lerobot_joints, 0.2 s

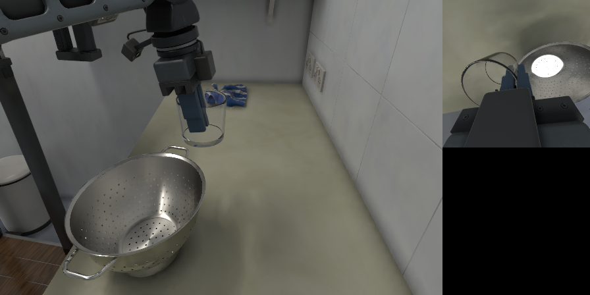R joints 61 96 -79 121 -86 88 -119, 779 -27 226, 17 7 -98, -1 -100 -7, 9. Torso joints 230. Camera 910 -458 448, -18 84 -52, 98 20 -1
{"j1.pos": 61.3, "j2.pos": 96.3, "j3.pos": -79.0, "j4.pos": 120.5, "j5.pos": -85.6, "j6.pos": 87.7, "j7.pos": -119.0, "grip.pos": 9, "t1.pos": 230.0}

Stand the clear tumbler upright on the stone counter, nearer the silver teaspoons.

{"j1.pos": 53.1, "j2.pos": 97.3, "j3.pos": -80.2, "j4.pos": 116.3, "j5.pos": -86.3, "j6.pos": 87.0, "j7.pos": -115.1, "grip.pos": 0, "t1.pos": 230.2}
